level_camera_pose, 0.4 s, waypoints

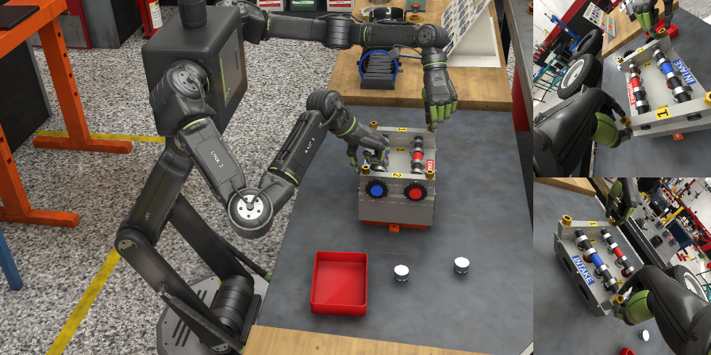R 175 857 1255, 0 100 0, 97 0 24, 11, tips 15 28 124, 15 65 126, 6 44 73, -10 40 65, -22 39 59. L 369 855 1436, 0 100 0, -5 0 100, 12, tips 15 -28 124, 15 -66 125, 7 -43 73, -10 -40 65, -21 -39 59. Base. Camera 1026, -4 57 82, 100 7 0
R544714564500600500597500524011t500500500i500500500m500500500r500500500l500500500 L592714609500600500495500600012t500500500i500500500m500500500r500500500l500500500 B500500500

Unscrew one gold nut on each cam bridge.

R544714564499600499597500478000t502518495i503480494m500500499r500500499 L593714608501600500541500591000t501487497i502514496l500501500
